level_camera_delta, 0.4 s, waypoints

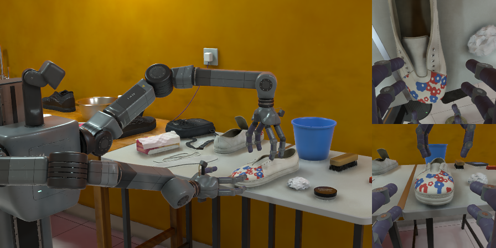R 142 648 1808, 70 7 71, 71 0 -70, 121, tips 22 -70 176, 22 70 176, -22 70 176, -22 -70 176. L 295 576 1913, 0 100 0, 54 0 -84, 103, tips 22 62 176, 22 -60 176, -22 -61 176, -22 60 176. Camera 1545, 0 23 97, 100 2 0

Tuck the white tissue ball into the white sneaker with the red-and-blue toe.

R501500500500500500499t500500500i500500500m500500500r500500500 L566495449500528500492t500497500i500505500m500505500r500495500
